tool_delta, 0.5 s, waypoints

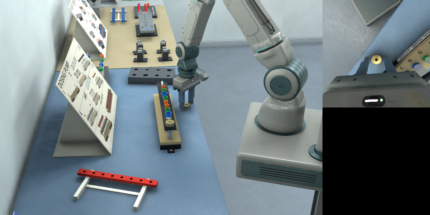R 89 823 1541, 0 100 1, -67 1 -74, 44. Base. Camera 844, -1 48 88, 100 1 0

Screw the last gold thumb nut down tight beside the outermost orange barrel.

R500500506500500500460 B500500500
